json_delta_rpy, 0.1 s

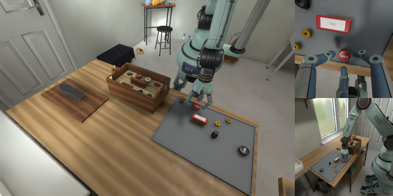R 364 133 49, 4 10 -99, -36 -93 -10, 50, tips 0 -33 147, 29 17 146, -29 16 146. Base. Camera 888 145 561, -59 -36 -72, -53 85 1

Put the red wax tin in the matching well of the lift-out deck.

{"arm": {"position": {"x": 0.5, "y": -0.1, "z": -6.1}}}
